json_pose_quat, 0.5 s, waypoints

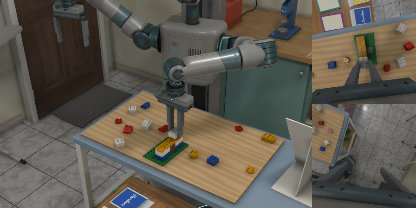R 420 -432 270, 0 0 -100, 0 -100 0, 128. L 660 153 85, 0 0 -100, -26 -97 0, 30. Base. Camera 1887 647 1009, -78 -36 -52, -41 91 -3
{"right": {"position": [0.420, -0.432, 0.270], "rotation": [0.001, -1.000, 0.000, 0.001], "gripper": 0.128}, "left": {"position": [0.660, 0.153, 0.085], "rotation": [0.001, 0.991, -0.132, 0.001], "gripper": 0.030}, "base": [0.000, 0.000, 0.000]}

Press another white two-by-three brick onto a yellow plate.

{"right": {"position": [0.421, -0.432, 0.270], "rotation": [0.001, -1.000, 0.000, 0.002]}, "left": {"position": [0.661, 0.152, 0.080], "gripper": 0.018}}
